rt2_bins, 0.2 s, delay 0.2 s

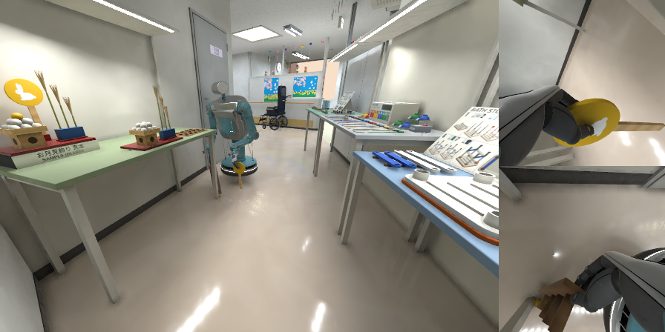R 358 -114 274, 43 64 -63, -40 -49 -77, 7, tips 14 32 124, 22 52 125, 4 55 125. L 391 298 362, -18 46 -87, -94 -34 2, 3, tips 17 -34 124, 25 -51 125, 4 -54 125. Base. Camera 1714 1337 1036, -77 -53 -37, -56 83 -1

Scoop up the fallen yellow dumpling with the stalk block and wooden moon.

0 126 125 140 128 128 128 255 128 128 128 128 128 128 128 128 128 120 130 122 120 132 152 255 128 128 128 128 128 128 128 128 128 128 128 128
